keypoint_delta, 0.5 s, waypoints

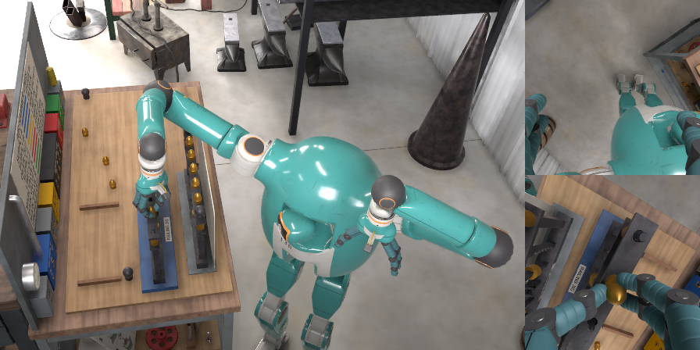R -237 1310 1061, -7 100 -7, -76 -9 -65, 8, tips 0 -12 143, 12 12 145, -12 13 145. L 322 1170 829, 0 100 0, -89 0 45, 126, tips 0 75 145, 12 -74 147, -12 -74 147. Base. Camera 2446, 4 73 68, 100 -6 0

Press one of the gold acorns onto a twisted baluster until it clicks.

R500516501494498495505500505t500537473i500468481m500467482 L500500500 B500500500
